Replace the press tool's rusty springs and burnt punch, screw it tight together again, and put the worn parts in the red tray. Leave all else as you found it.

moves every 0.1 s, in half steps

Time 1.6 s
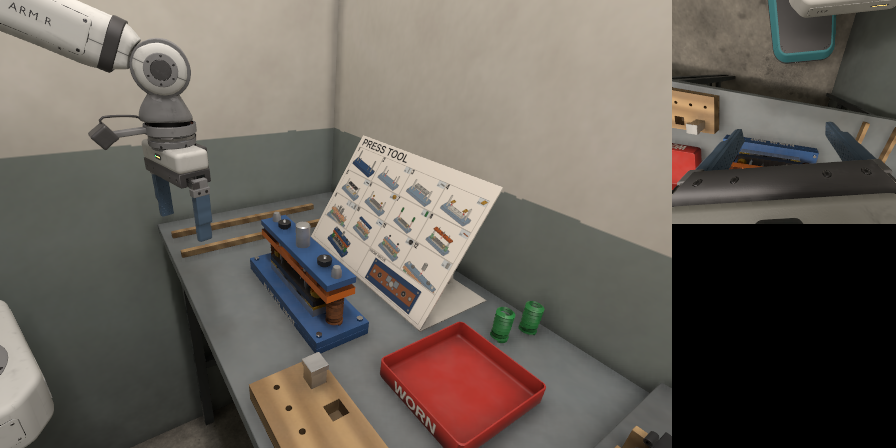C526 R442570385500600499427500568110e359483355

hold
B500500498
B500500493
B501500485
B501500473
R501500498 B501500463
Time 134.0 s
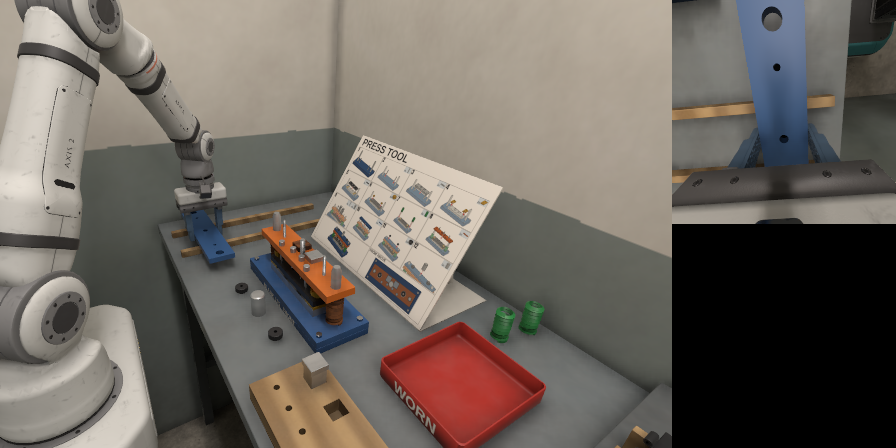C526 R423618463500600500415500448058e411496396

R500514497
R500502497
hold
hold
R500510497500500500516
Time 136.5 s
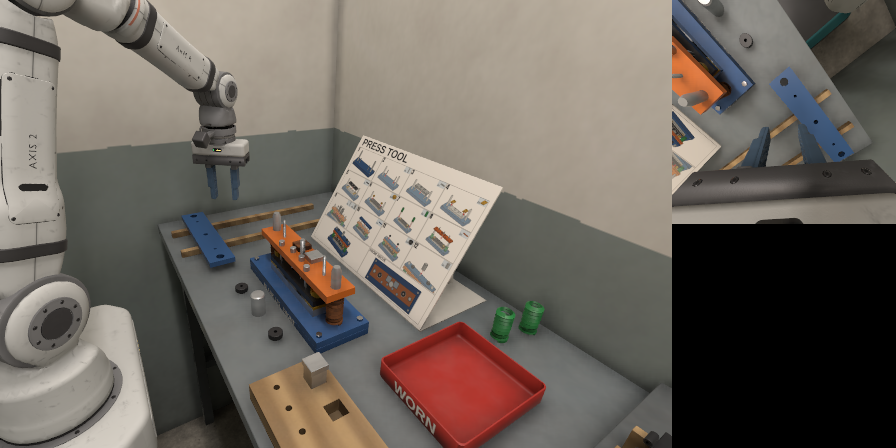C526 R443584449500600500400500508037e412486372

R569478454500536500500
R568484451500536500500
R568488451498536499500
R570492452498536499500
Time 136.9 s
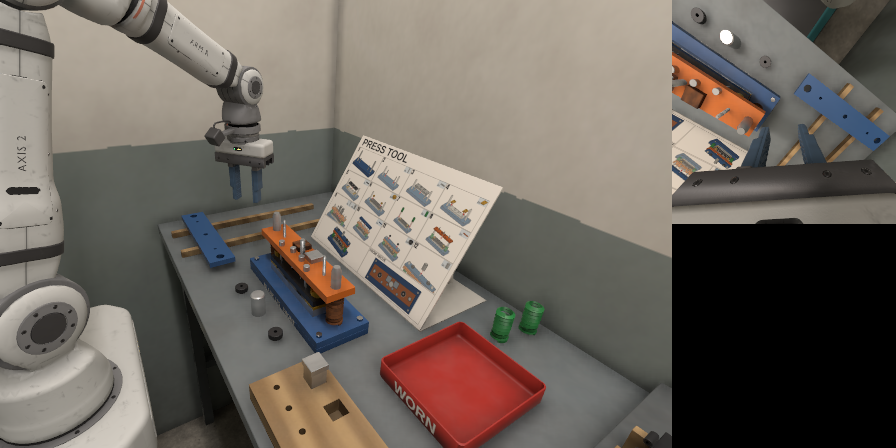C526 R457581439500600500406500534037e414485366

R570494452500536500500
R570494452500536500500
R570496452498536499500
R570498452498536499500
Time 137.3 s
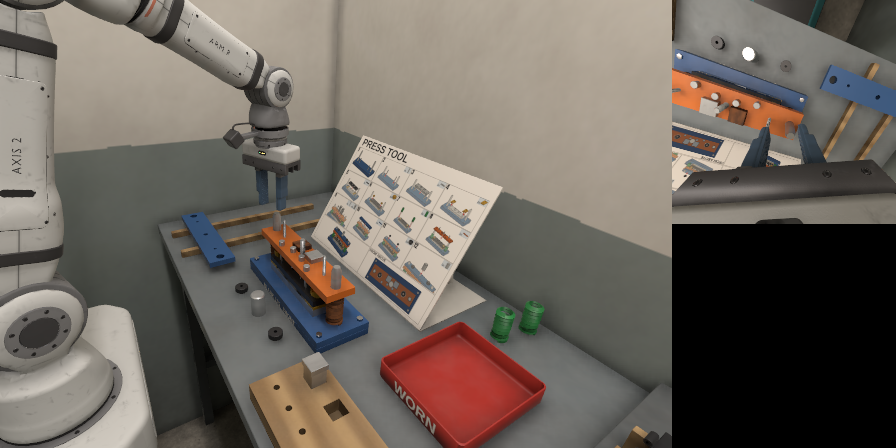C526 R472580429500600500419500558037e417485364

R570502452498536499500
R566506454500536500500
R560512460500536500500
R544518470498536499500
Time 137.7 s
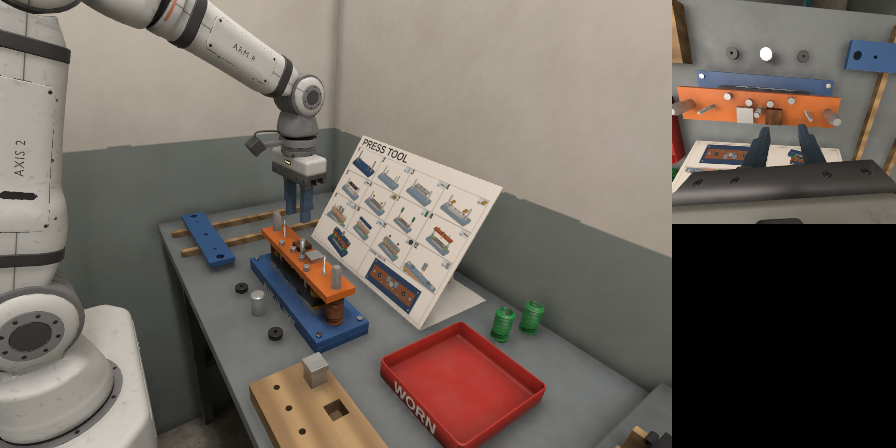C526 R486582420499600500437499578037e422486364

R527520480498534499500
R512514491501522498500
hold
hold
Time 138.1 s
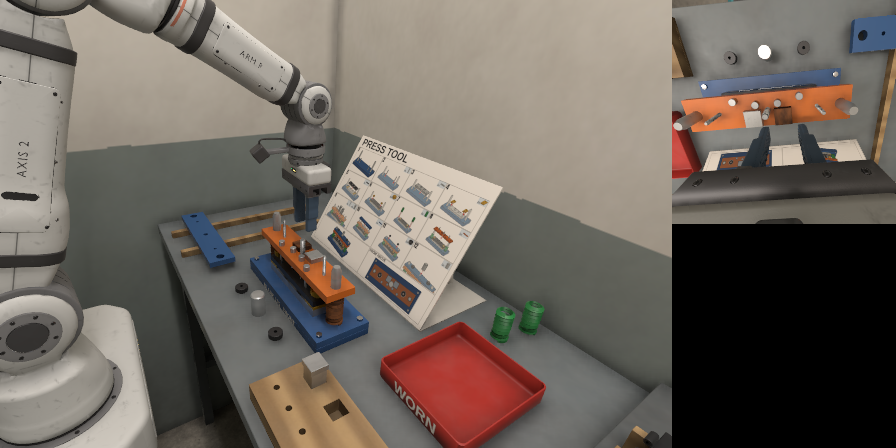C526 R488584418500600500448500585037e424486364

R499500502
hold
hold
R500508500
R501518498
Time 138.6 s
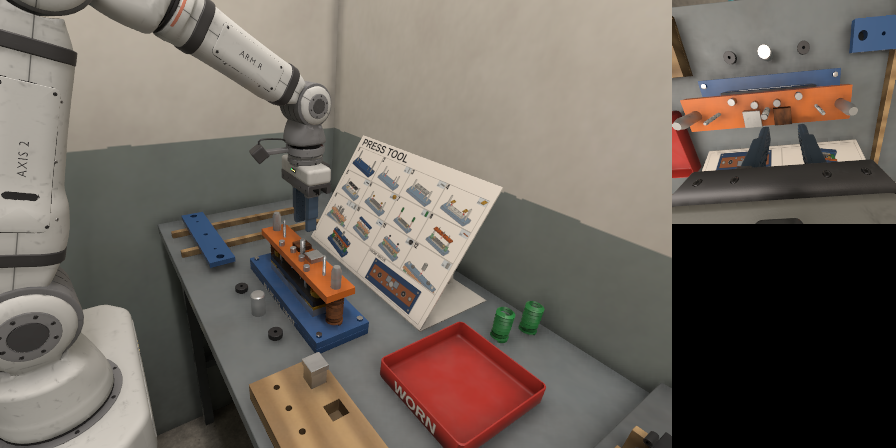C526 R488585418500600500448500585037e424486364

R501526498
R501528498
R500530500
R500532500
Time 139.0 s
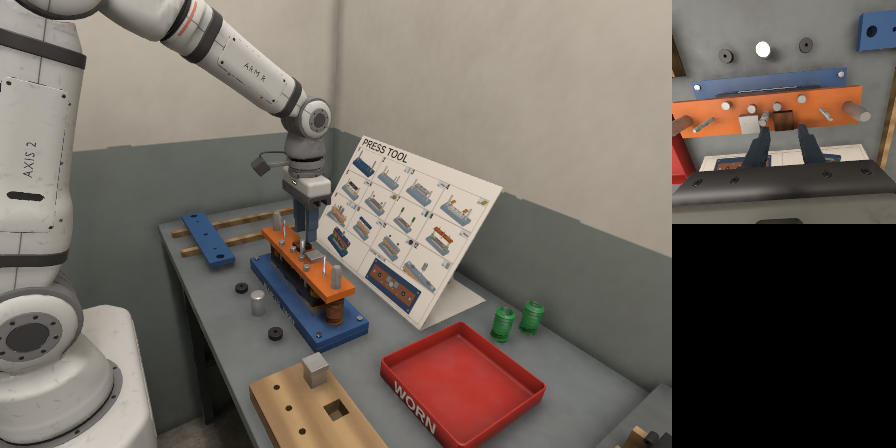C526 R488591418500600500448500585037e426487366

R500528500
R498522499
R500512500
R500504500
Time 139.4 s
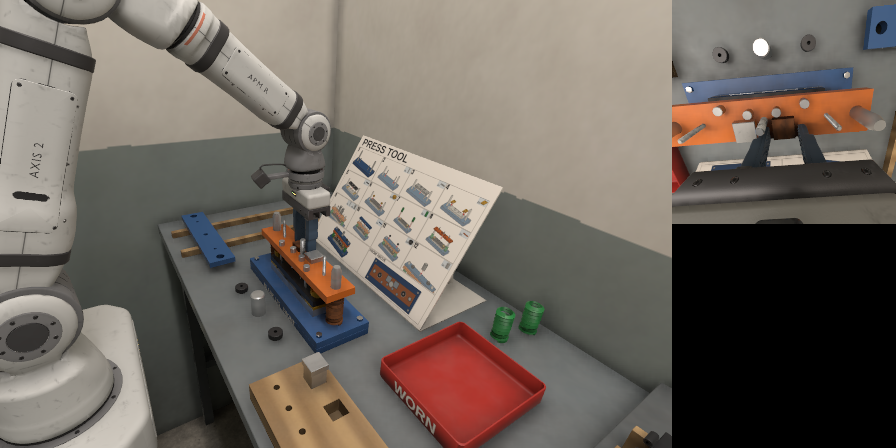C526 R488596418500600500448500585037e428488367

hold
R500500500500500500463
hold
hold
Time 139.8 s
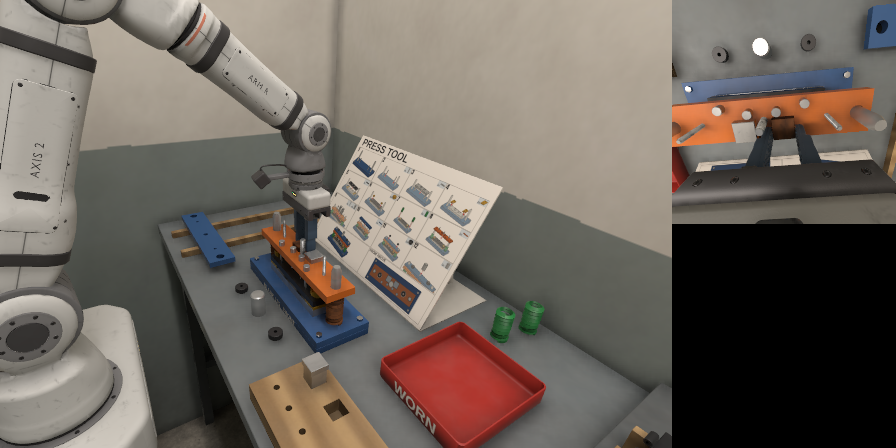C526 R488596418500600500448500585029e428488368

hold
hold
hold
R500480500
R500460500
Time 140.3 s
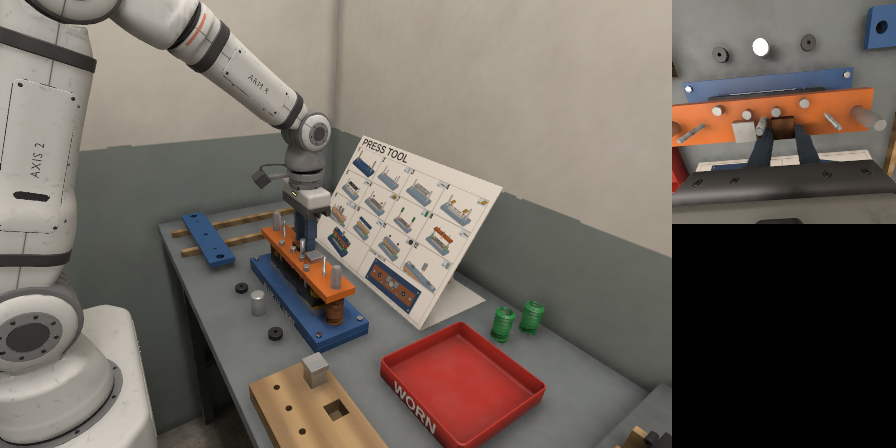C526 R488595418500600500448500585029e428488367

R500438500
R500424500
R501412498500496500500
R504404495500490500500
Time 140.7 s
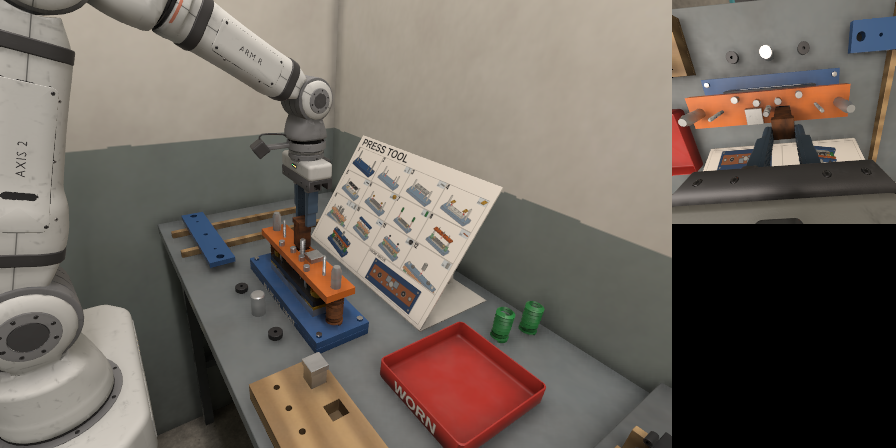C526 R488580418500600500447500585029e422486363

R512400487500486500500
R523398479500486500500
R537406463500488500500
R552422449498488499500
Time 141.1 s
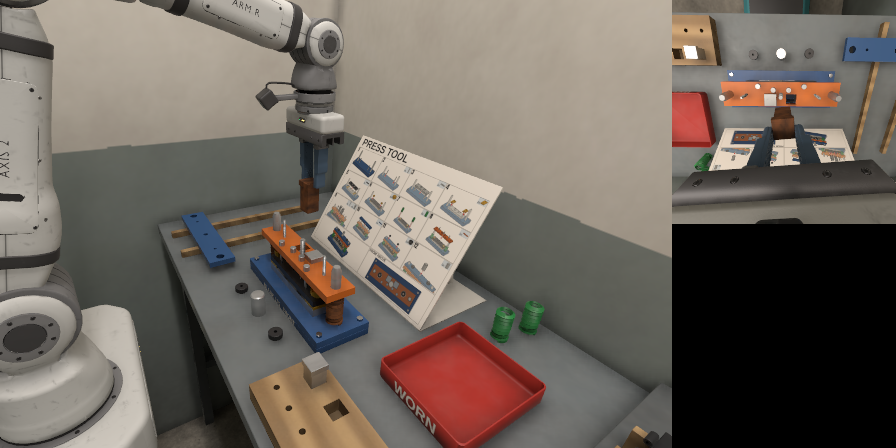C526 R493559413500600500439500579029e419485359

R566448434498486499500
R574474427500486500500
R577496423500486500500
R577512423498488499500
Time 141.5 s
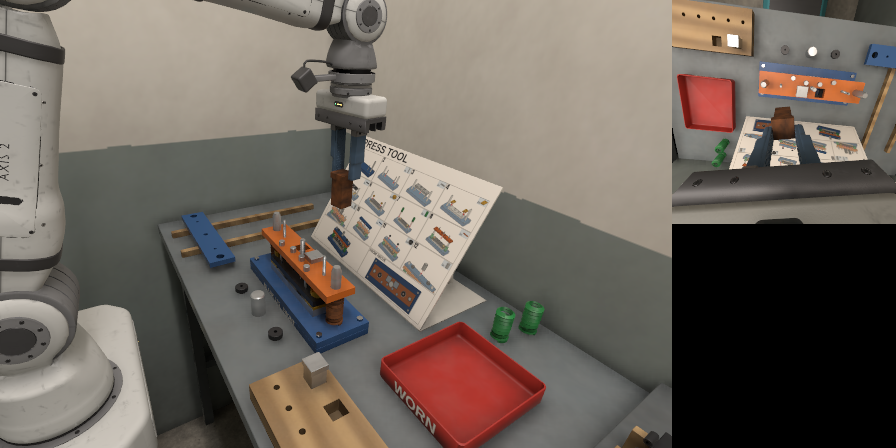C526 R508552398500600501431499572029e425486357

R576526424498488499500
R576534424498486499500
R575540426498486499500
R574544427500486500500
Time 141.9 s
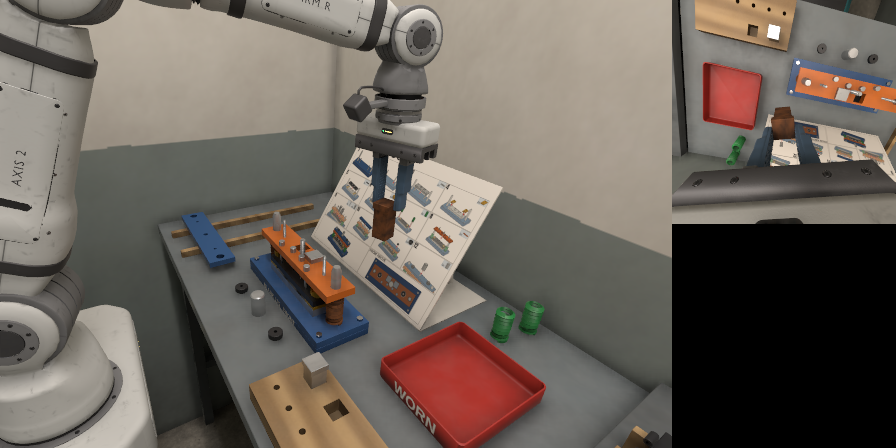C526 R524559382500600500424500565029e436488356

R571548431500488500500
R571552431498488499500
R567556433498486499500
R566560434498486499500
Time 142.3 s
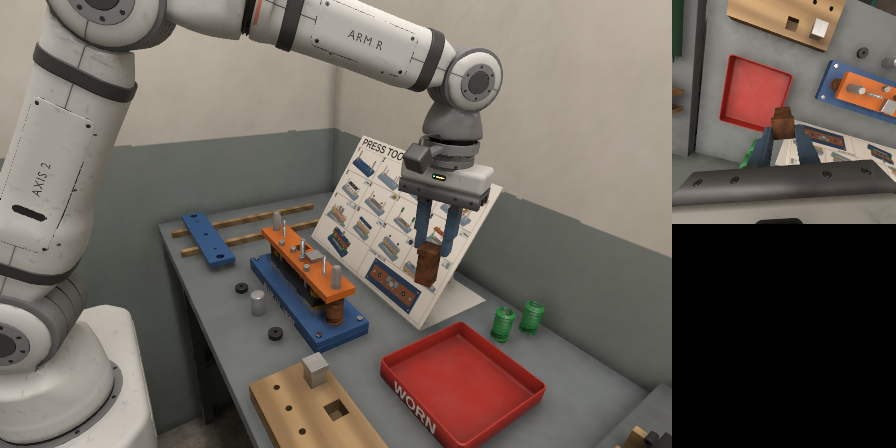C526 R539570368500600500418500557029e449494354

R562566436500486500500
R560572442501488498500
R554580448498488499500
R546586454498486499500
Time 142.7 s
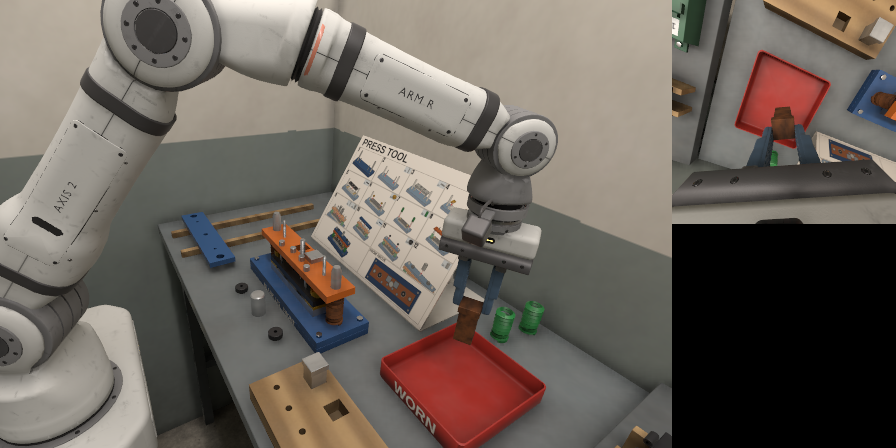C526 R551585355500600500413500549029e462502350

R534588468500486500500
R521584478500488500500
R510570490498490499500
R502552497
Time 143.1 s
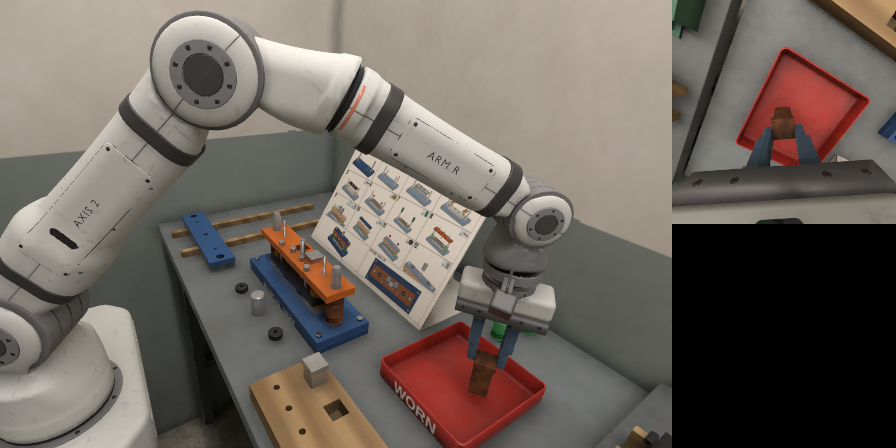C526 R557603350500600500409500541029e471509348

R500534500
R499524502
R499512502500498500500
hold
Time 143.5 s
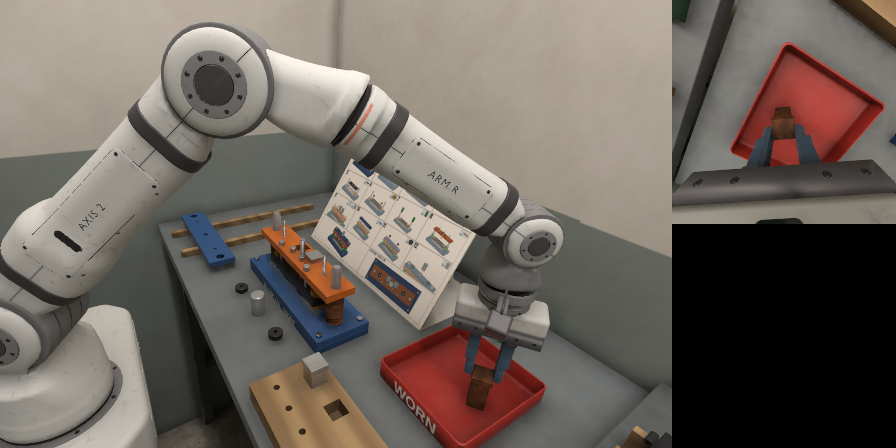C526 R557608349500600499408500540029e473511348

hold
R497506500502502501515
hold
hold
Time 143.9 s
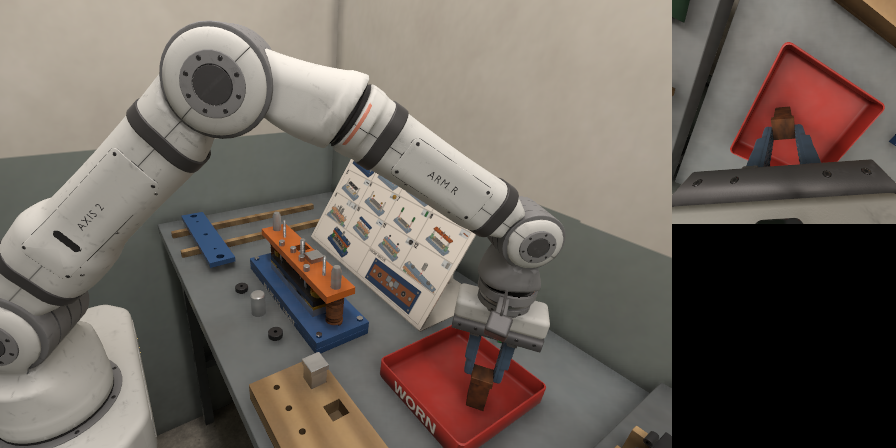C526 R557608349500600500408500540032e473511348

hold
R500498500
hold
hold
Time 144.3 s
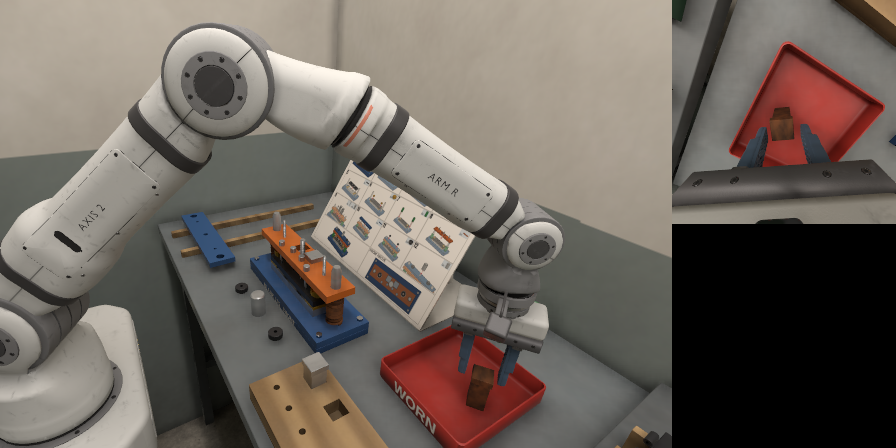C526 R557609350500600500408500540044e473511348

hold
R500482500500498500531
R499462502500496500500
R487440510498488499500
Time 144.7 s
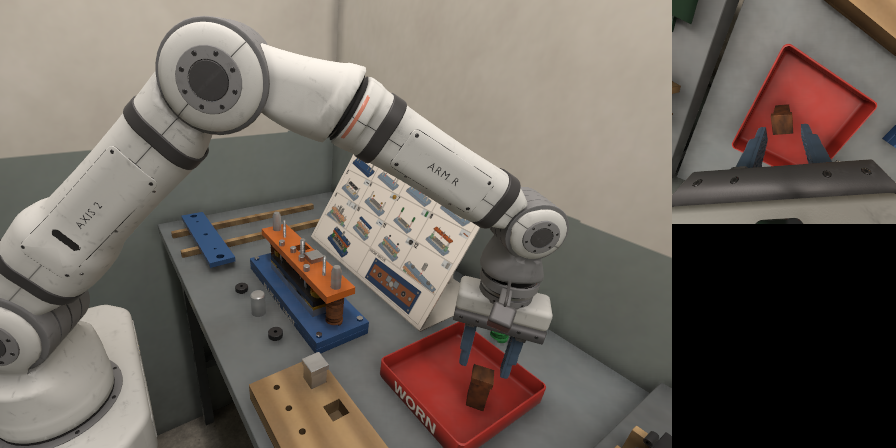C526 R557605350500600500408500539045e472510348

R475428521498480499500
R454428538500474500500
R442438552502474501500
R432452559500474500500
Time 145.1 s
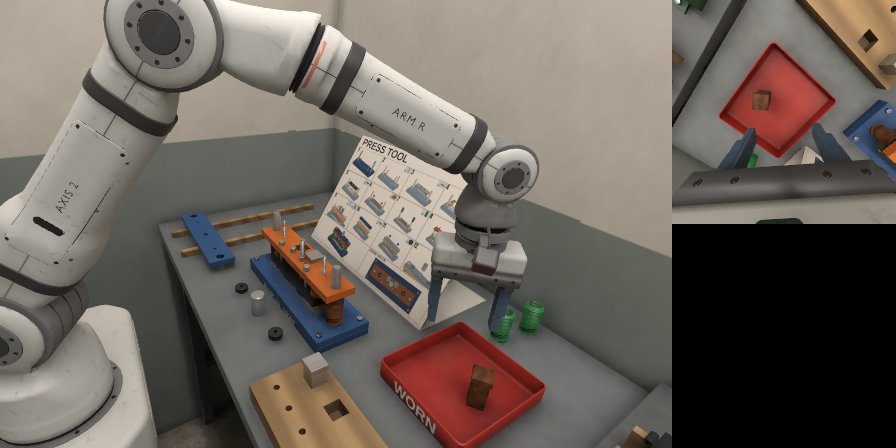C526 R548591357500600500403500523075e461501351

R426460563500474500500
R424468566500474500500
R423476567500476503500
R423480567500476503500
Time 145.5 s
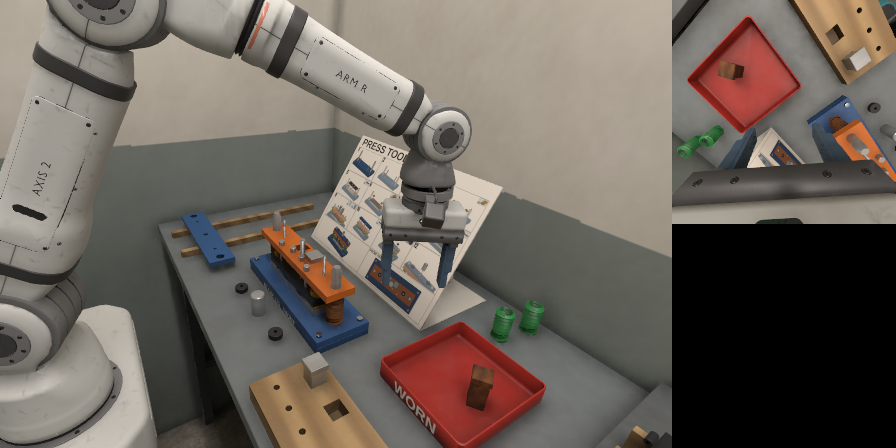C526 R530584373500600500400500502075e447493355

R423482567500474500500
R421486566500474500500
R420490568502474501500
R422492569502474501500
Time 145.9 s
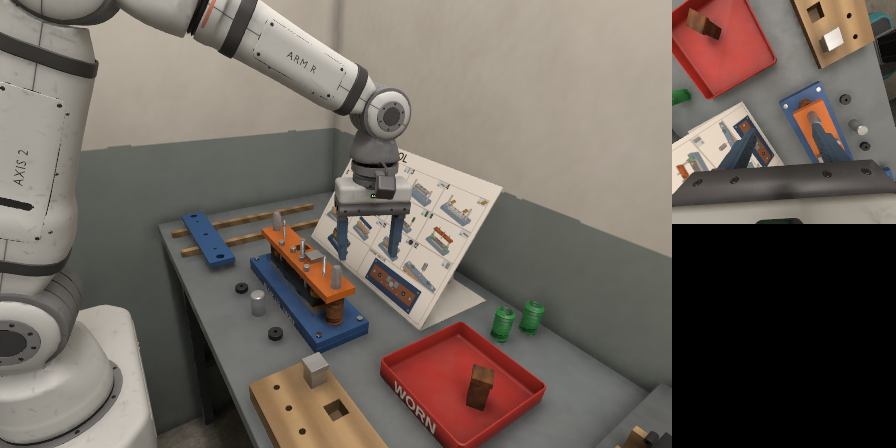C526 R514581387500600500402500483075e434488357

R422494569500474500500
R421502566500476500500
R421510566500476503500
R425524564500474503500
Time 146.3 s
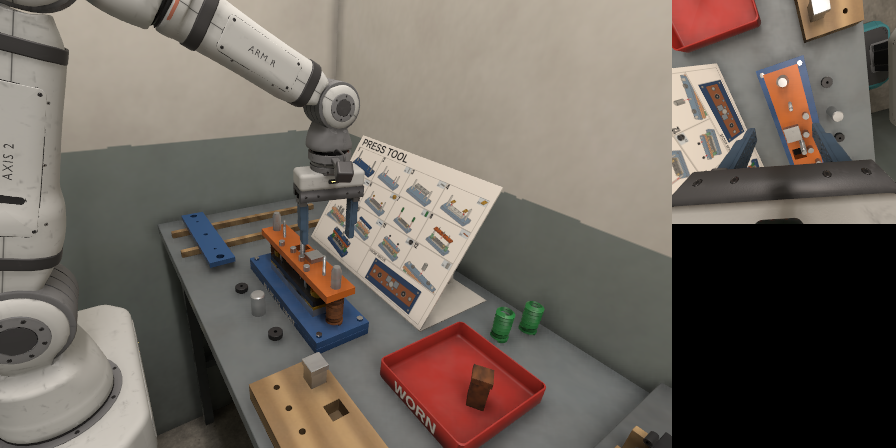C526 R497582401500600499406500465075e425486359

R433536560502474501500
R452550542502474501500
R472556524500476500500
R487552510500486500500
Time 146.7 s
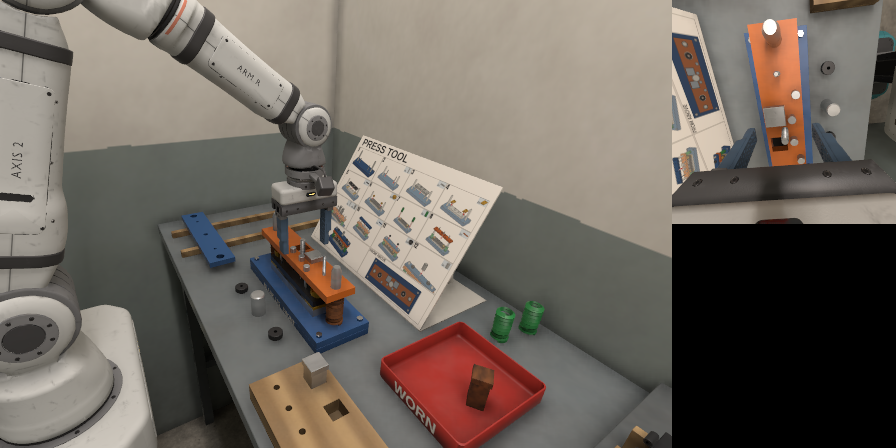C526 R488593409500600499414500448075e424486362

R495542504
R498532499
R501522498
R501512498
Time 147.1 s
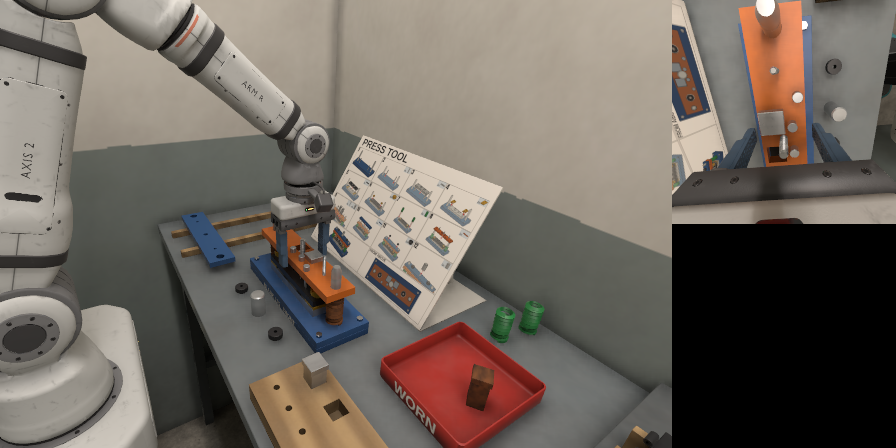C526 R488599409500600500415500448075e427487364

hold
R500500500500498500500
R500498500500498500460
R500498500500500500460
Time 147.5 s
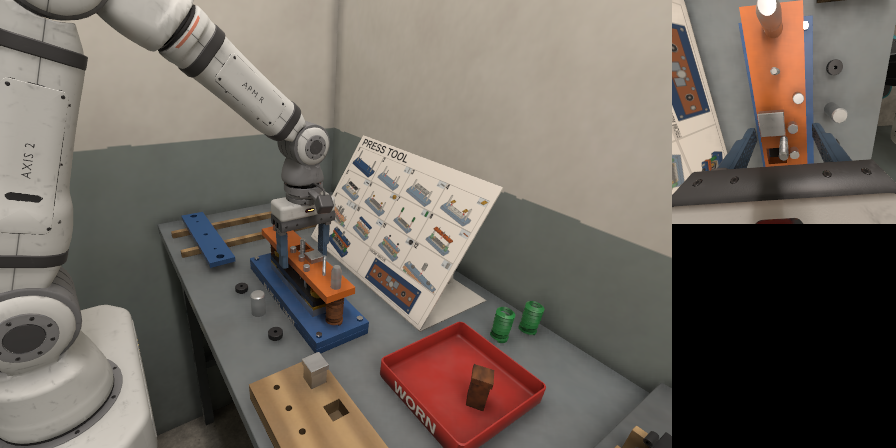C526 R488599409500600500415500447075e427487364

R500500500500500500460
R500500500500500500460
R500500500500500500460
R500500500500500500490
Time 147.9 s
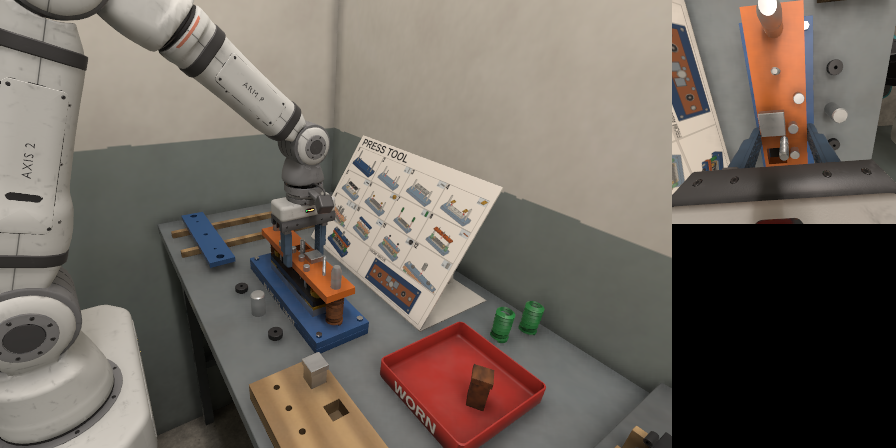C526 R488599409500600500415500447058e427487364

R500500500500500500490
R500500500500500500490
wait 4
R500484500
R500468500
R500448500
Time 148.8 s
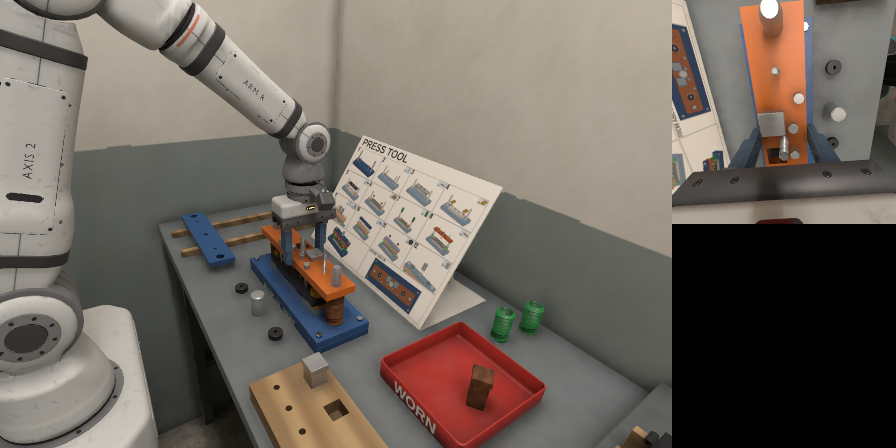C526 R488597409500600499415499447058e426487364

R500434500
R500420500
R500422500
R501424506501504498500
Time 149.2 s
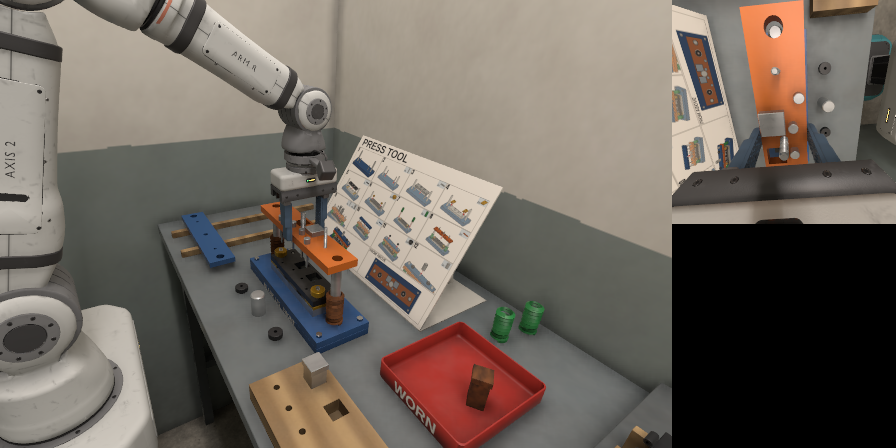C526 R488584409500600499415500447058e421485360

R507426515500510500500
R518426536501512498500
R530434554501512498500
R534448572502512501500
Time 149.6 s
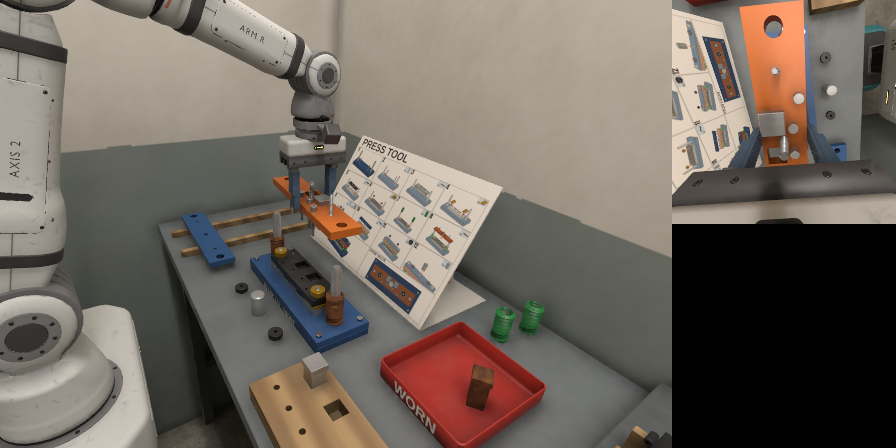C526 R492571418500600499410500456058e422485362

R535462581502514501500
R531472585501514498500
R526478586501514498500
R519486589501512498500
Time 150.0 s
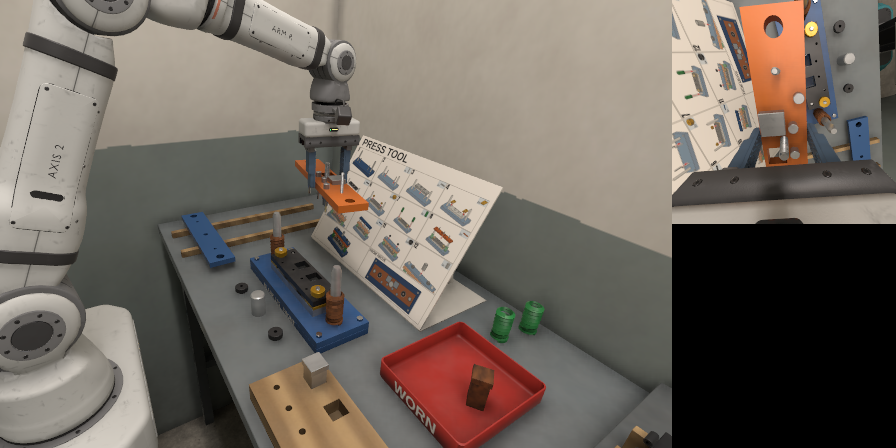C526 R499568436500600499406499466058e431490373

R513490590503512500500
R504494592503512500500
R493498590501514498500
R482502589501514498500
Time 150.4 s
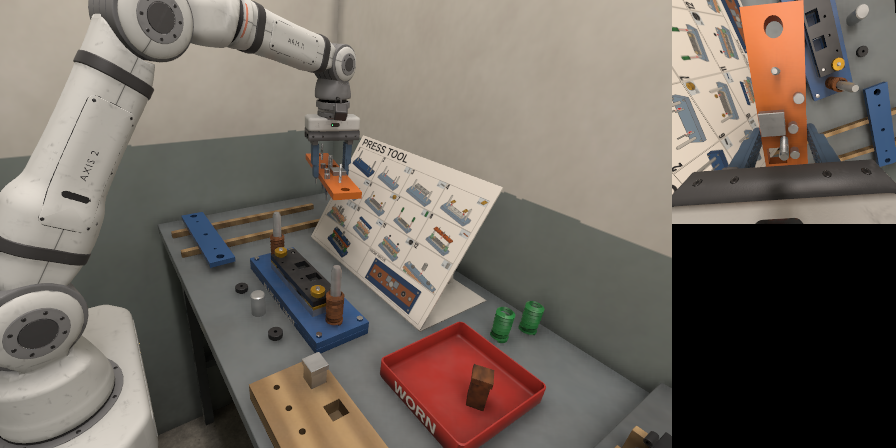C526 R500571456500600499403500476058e438497386

R470504585502512501500
R457506578502512501500
R449510572501514498500
R441512563501514498500
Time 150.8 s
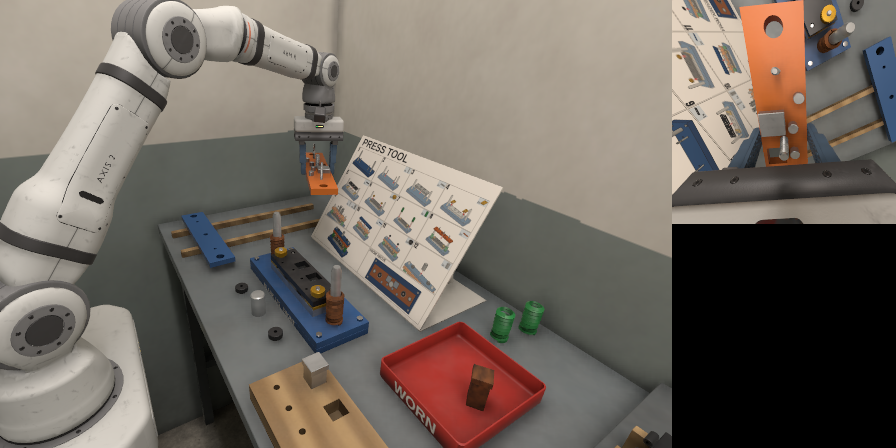C526 R491576473500600499401500487058e438503397

R434514556503512500500
R429516549503512500500
R423520543500512500500
R423526537500512500500
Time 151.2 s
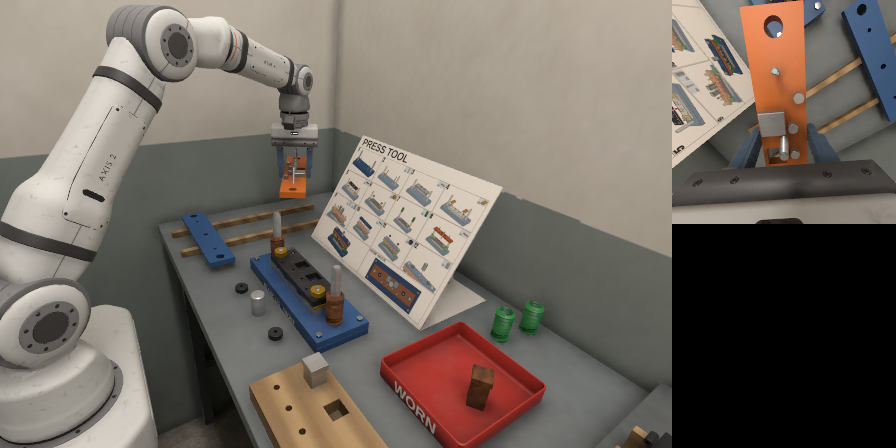C526 R476583483500600499400500497058e434505403

R425528531500512500500
R427532525500514500500
R427538521500514500500
R434548516502512501500
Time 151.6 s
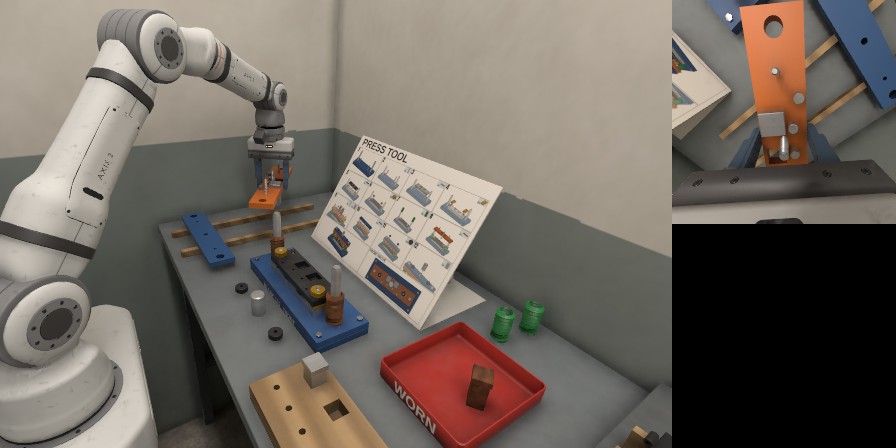C526 R460594490500600500400500507058e428507407

R443554513502512501500
R457556508500514500500
R472556504500512500500
R486546499500508500500
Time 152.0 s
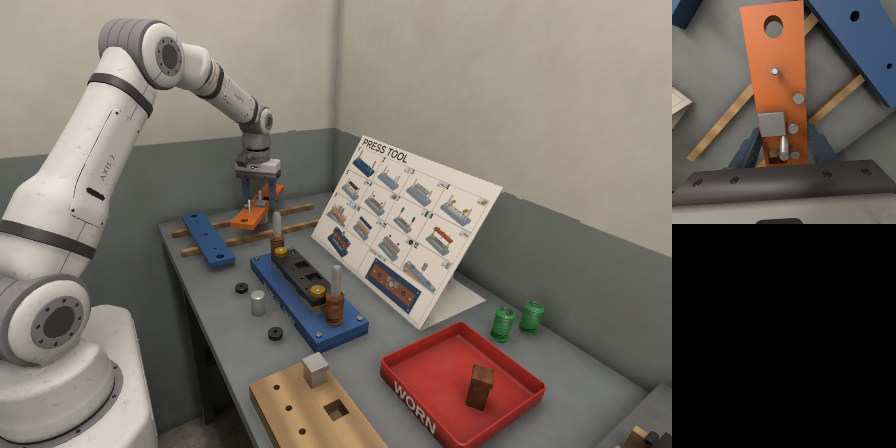C526 R452609492500600500401500517058e425510412

R495532496500506500500
R500522497
R500518497
R500518497
